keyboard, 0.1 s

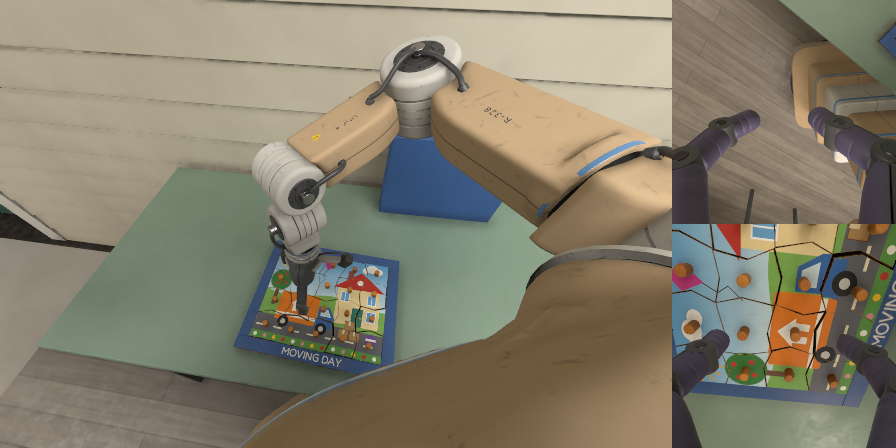R -57 529 246, -1 100 1, -12 1 -99, 80, tips 0 -49 146, 0 48 147. L -401 301 29, 1 100 0, 87 -1 48, 35, tips 0 26 146, 0 -26 146. Base. Head -31 52. Camera 627, 0 78 62, 100 0 0

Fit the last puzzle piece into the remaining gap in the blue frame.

R> d16 r12 w5 q3 z3
